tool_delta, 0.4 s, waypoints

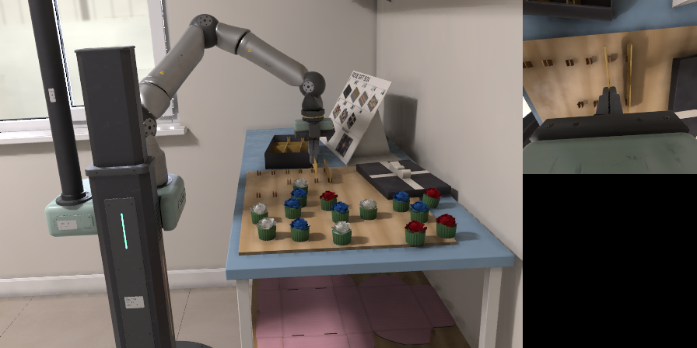R 137 409 1480, 0 100 1, 100 0 1, 1. Camera 475, -2 29 96, 100 6 0

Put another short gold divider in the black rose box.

R556488450500499462499
